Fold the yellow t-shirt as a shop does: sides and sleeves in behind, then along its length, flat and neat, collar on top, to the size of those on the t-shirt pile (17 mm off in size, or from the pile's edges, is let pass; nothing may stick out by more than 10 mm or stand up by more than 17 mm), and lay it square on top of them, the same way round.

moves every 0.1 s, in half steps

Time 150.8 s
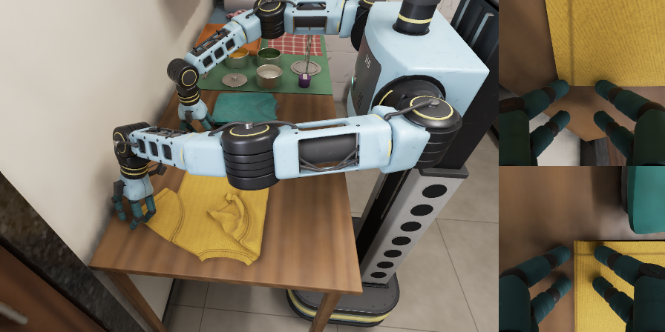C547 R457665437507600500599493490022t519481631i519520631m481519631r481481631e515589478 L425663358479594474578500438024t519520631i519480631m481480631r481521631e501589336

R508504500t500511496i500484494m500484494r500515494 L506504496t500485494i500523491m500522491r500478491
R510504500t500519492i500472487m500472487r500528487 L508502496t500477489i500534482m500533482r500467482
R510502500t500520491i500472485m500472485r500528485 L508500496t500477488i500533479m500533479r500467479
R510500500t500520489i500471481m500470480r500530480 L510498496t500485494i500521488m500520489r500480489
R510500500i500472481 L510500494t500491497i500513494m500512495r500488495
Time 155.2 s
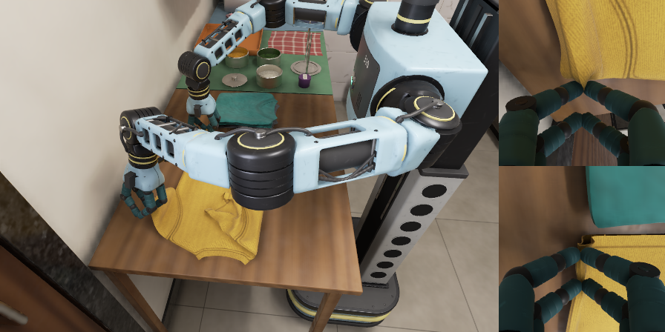C547 R464659437501600499599499489000t519491628i519506627m481507628r481493628e518584487 L437650354481595476589506455000t518509629i519494628m481495628r481505628e505580320

R514488500502500508500 L534466496506484502500t500477487i500532477m500530478r500470478e512478476
R516488498502500508500 L534468496506484502500
R516488500500500508500 L536470496506484502500t500477486m500530477
R516488498500500510500 L538472496506484502500
R518488498500500510500 L540472494508484504500
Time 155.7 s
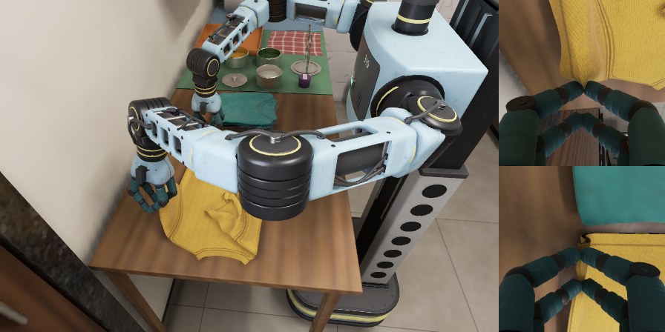C547 R466657436494600500599506489000t519492628i519506627m481507628r481492628e520581491 L444643354482596479594510466000t518509629i519494628m481495628r481505628e509575313

R518488498502500510500 L542472494508482506500
R520490500502500512500 L546474494508482506500
R520492500502500512500e510480514 L550476494508480506500
R522492500502500514500e510482514 L552480494508480508500
R522492498502500512500 L550482494510482508500
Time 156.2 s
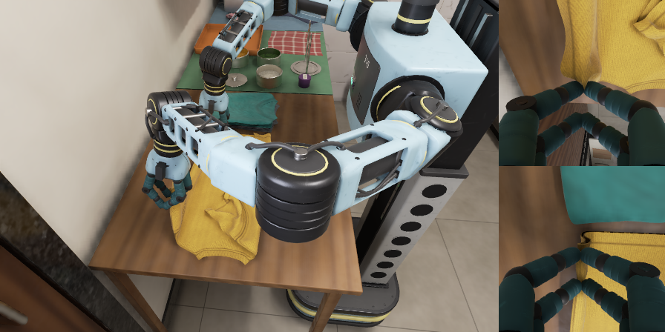C547 R470655436485599502598515489000t519492628i519506627m481507628r481492628e522577494 L454638352479596482597517481000t518509629i519494628m481495628r481505628e514574304

R520494498500500512500 L546486494508484508500
R516496498500500508500 L536488496508488506500
R512498500500500506500 L526492498504490504500
Lt500482490i500526483m500524484r500476484
L508498500t500487494i500518490m500516491r500484491
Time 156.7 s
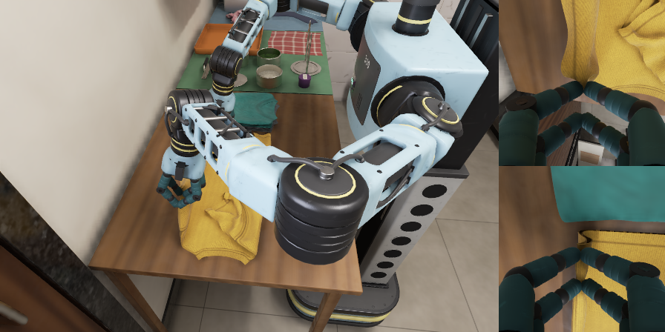C547 R473654436478598502597522489000t519492628i519506627m481507628r481492628e524576496 L461636351476596485597523490000t518509629i519494628m481495628r481505628e519574298

Lt500491496i500513493m500512494r500488494
hold
Li500514494
hold
hold
R502500500500500502500 Li500514493
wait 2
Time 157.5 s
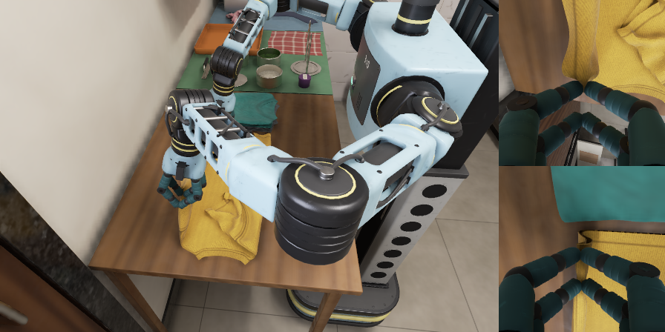C547 R473654436478597502597522489000t519492628i519506627m481507628r481492628e524576496 L461636351476596485597522491000t518509629i519494629m481495628r481506628e519574298

hold
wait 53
R504498502500500502500 L506500502502498502500
R506500500500500504500 L510502500502496504500
R508500500502500506500 L518504500502492506500e508496492
R510502500502500510500 L526506498502488508500
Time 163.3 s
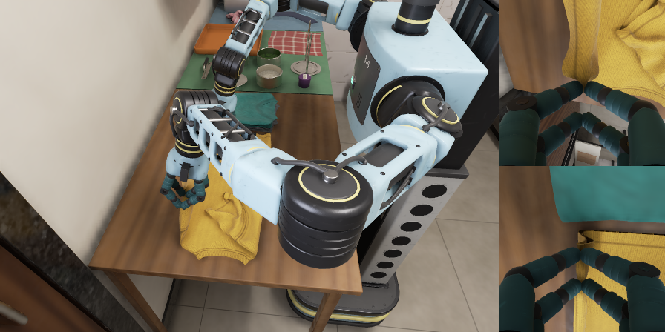C547 R473654436475597503596525489000t519492628i519506627m481507628r481492628e524576497 L462636351474596485597525494000t518509629i519494629m481495628r481506628e520574297

R512502500502500512500 L534510498502484510500
R514504500502500514500 L538512498502482510500
R514504500502500514500t500520489 L540514498502482512500
R514504500502500514500 L538516498504482512500
R514506500500500514500i500471480r500531478 L536518498504482512500
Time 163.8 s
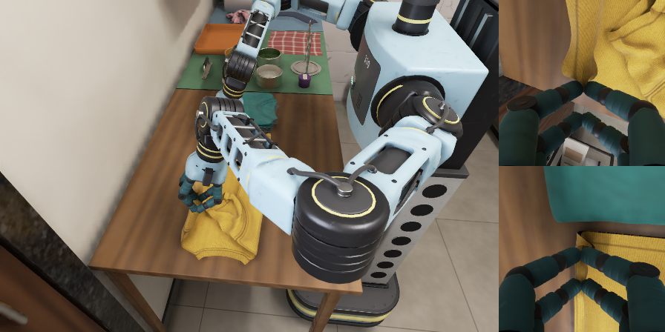C547 R476655435465594504593535490000t519492628i519506627m481507628r481492628e525575498 L470639351468593483594533507000t518509629i519494629m481495628r481506628e524575294

R514506500500500512500 L534518498504482510500
R512506500500500512500 L532520498502484510500
R510504498502500510500 L530520500502486508500
R510506498502500510500t500521488 L528522500502486508500
R510506500502498510500 L524524500504486508500
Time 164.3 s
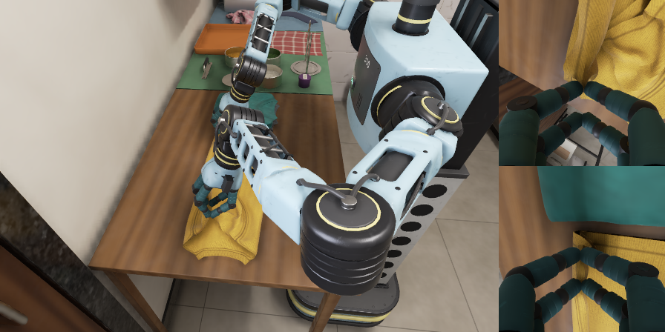C547 R478656435458590505590543490000t518492628i519506627m481507628r481492628e525576498 L476644350464591481590540519000t518509629i519494629m481495628r481506628e525577292

R508506502500500510500 L524526498504486508500
R508506500500500508500 L522526500504488508500
R508508500500500508500 L522526500504486508500
R508508500502500510500 L522530500504486508500
R508508500502500510500 L520530500504486508500e496508502
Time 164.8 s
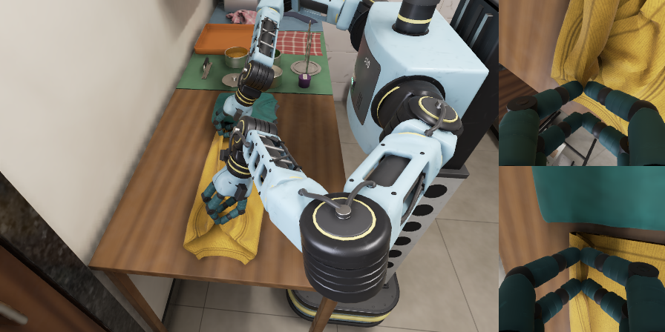C547 R479658435451587505587549491000t518492628i519506627m481507628r481492628e525577499 L481650350460589480585544529000t518509629i519494629m481495628r481506628e526580291

R508508500500500510500 L520530500506488506500e498506502
R508508500500500508500 L518526502506490506500
R508506500500500508500 L516522500504490506500
R506504500 L512518500502492504500
R504502502500500504500 L508512500502494502500
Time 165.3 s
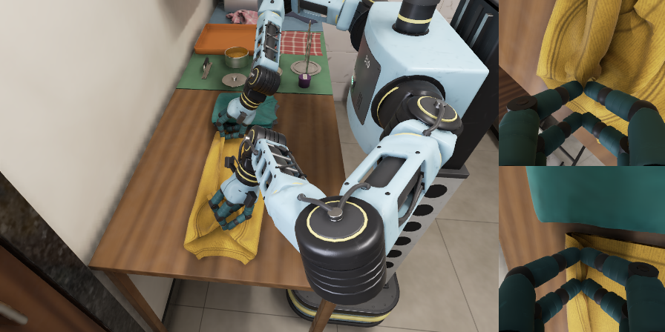C547 R480660435447584505584554491000t518492628i519505627m481506628r481492628e525579498 L484656350458588480580547537000t518509629i519494629m481495628r481506628e526582291

R502502502
L504502500
hold
hold
hold
hold
hold
hold
Rm500470479
hold
hold
Rr500532478
hold
hold
Rm500470478
Rm500469478
hold
hold
Rr500532477
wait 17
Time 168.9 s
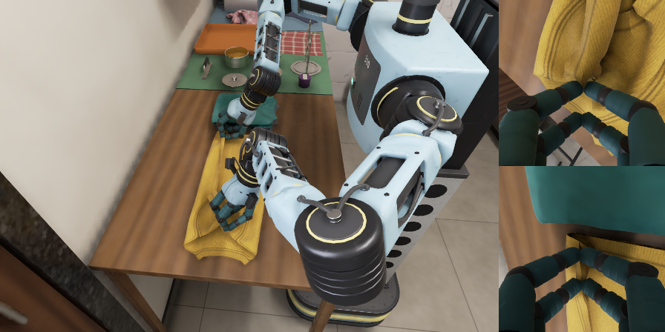C547 R480660435446584505584554491000t518492628i519505627m481507628r481492629e525579499 L484656350458589480580546538000t518509629i519494629m481495628r481506628e526583291

hold
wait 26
R502500500500500498500 L502500502
R504502500500500494500 L504504502502500496500
R504502500498500486500 L508508500504500492500
R504504500498500478500e498490494 L510510500506500486500
